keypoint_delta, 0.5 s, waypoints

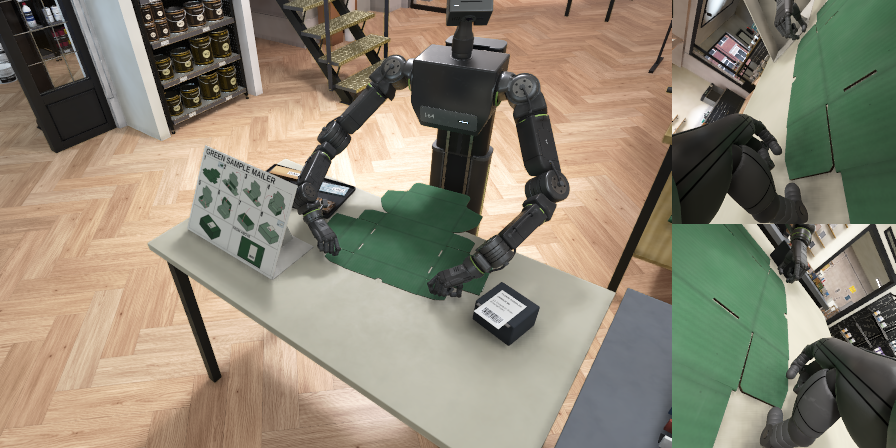R -70 1014 1129, 0 97 -23, 65 -17 -74, 22, tips 14 15 91, 14 63 91, 5 36 63, -9 34 56, -18 33 50. L 257 1013 931, -18 97 -15, 98 17 -5, 22, tips 14 -15 90, 13 -63 91, 5 -37 62, -8 -34 56, -18 -33 50. Base. Camera 1023, -3 62 78, 100 5 0

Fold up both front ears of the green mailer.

R513497492499500500499500500t500501499i500501500m500501500r500500500l501500499 L488497508504501499495500499t500501500i500499500m499500500r500500500l500500500 B500500500
